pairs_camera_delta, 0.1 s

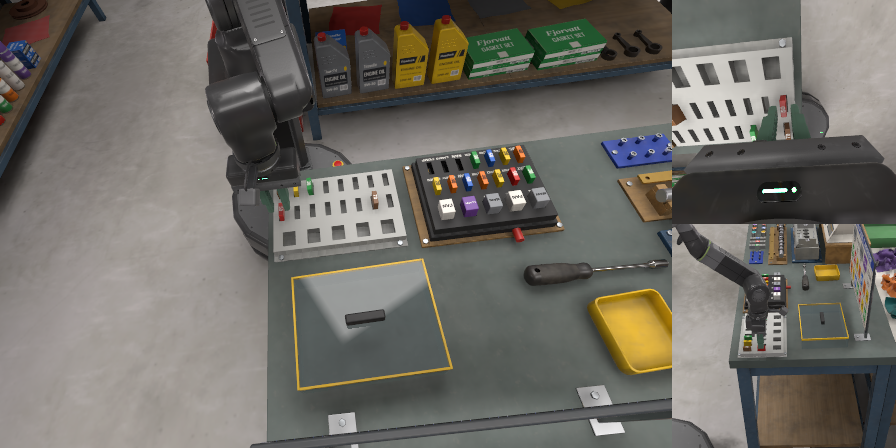R -107 -37 661, 9 51 86, -99 12 3, 19. Base. Camera 588, -9 -51 -86

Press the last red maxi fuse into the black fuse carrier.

position x=+1 y=+6 z=+10 rotation rx=+0.0 ry=-0.1 rz=+0.0 | base forward=+0 left=+0 turn_left=+0.0
